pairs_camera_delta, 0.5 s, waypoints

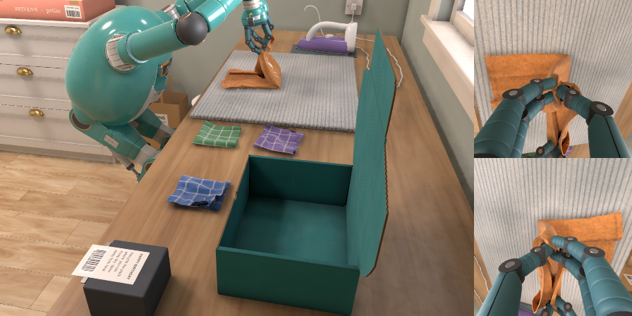R 84 -392 1494, 22 84 50, -97 13 21, 0, tips 0 -7 146, 12 5 146, -12 3 146. L 97 -462 1609, 22 84 49, 97 -13 -22, 0, tips 0 13 145, 12 -4 146, -12 -2 147. Base. Camera 1382, 0 -85 -53

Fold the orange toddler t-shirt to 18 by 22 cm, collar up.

R: position x=-2 y=-1 z=+0 rotation rx=+0.0 ry=+0.0 rz=-0.1 thumb thumb_x=+0 thumb_y=+31 thumb_z=-21 index index_x=+0 index_y=-24 index_z=-14 middle middle_x=+0 middle_y=-23 middle_z=-14 | L: position x=-2 y=-1 z=-1 rotation rx=+0.0 ry=+0.1 rz=-0.1 thumb thumb_x=+0 thumb_y=-32 thumb_z=-19 index index_x=+0 index_y=+22 index_z=-14 middle middle_x=+0 middle_y=+26 middle_z=-16 | base forward=+0 left=+0 turn_left=+0.0
